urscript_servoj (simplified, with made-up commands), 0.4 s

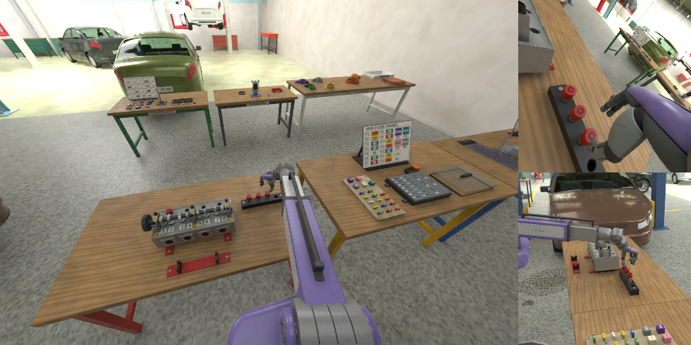R joints 13 83 124 30 -58 -55, 724 -69 146, 0 0 -100, 86 51 0, 54, tips 15 13 122, 24 82 123, 6 82 123, -9 32 78, -18 32 70. Torso joints 697. Base. Camera 38 150 905, 72 -18 -67, -25 -97 0
servoj([0.2328, 1.4544, 0.124, 0.5153, -1.0189, -0.9514])
rq_move(107)
set_thumb([0.015, 0.013, 0.122])
set_index([0.024, 0.082, 0.123])
set_middle([0.006, 0.082, 0.123])
set_ring([-0.009, 0.032, 0.078])
set_little([-0.018, 0.032, 0.070])
set_torso([0.697])
set_base([0.000, 0.000, 0.0000])

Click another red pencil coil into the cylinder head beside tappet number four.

servoj([0.2516, 1.4143, 0.131, 0.5252, -0.9852, -0.9689])
set_index([0.023, 0.082, 0.123])
set_ring([-0.009, 0.031, 0.078])
